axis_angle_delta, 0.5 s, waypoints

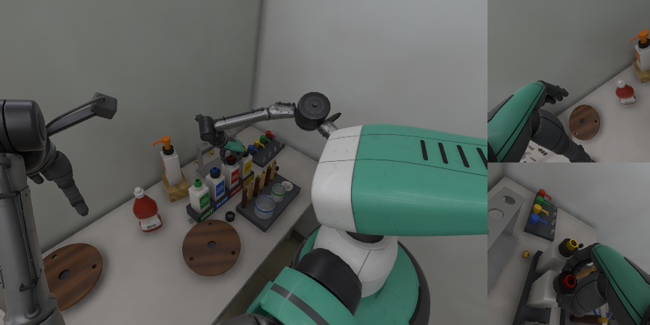R 543 -136 185, 1 -1 -100, -27 -96 0, 32, tips 15 21 124, 24 68 125, 6 68 125, -10 42 56, -22 42 51. L 481 353 472, 0 -1 -100, -100 0 0, 96, tips 15 12 123, 21 -106 124, 4 -106 125, -13 -107 122, -28 -104 102. Base. Camera 97 348 800, 45 -57 -69, -74 -67 7

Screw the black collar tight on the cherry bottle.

right position: -0.2 0.1 -0.1; rotation: 0.00 0.01 -1.00 29.6; gripper: 1.7; thumb: 0.2 1.6 -0.4; index: -0.1 -0.8 -0.2; middle: 0.0 -0.8 -0.3; ring: 0.0 0.0 0.0; little: 0.1 -0.1 0.1
left position: 0.0 -0.1 -0.1; rotation: 0.37 0.93 -0.01 0.1
base: 0.0 0.0 0.0
